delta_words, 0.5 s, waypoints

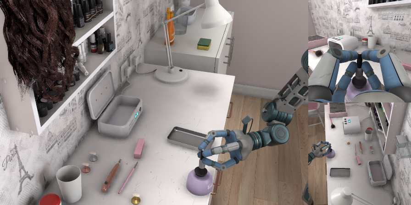R 164 725 826, -93 1 -36, -25 71 66, 18, tips 0 -18 157, 19 0 157, 0 19 157, -20 0 157. Camera 1612, 0 54 84, 100 -1 0

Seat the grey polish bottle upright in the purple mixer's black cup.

R down 5 near 1 tipaway 0 close 15t500506497i491500496m502491496r507500497
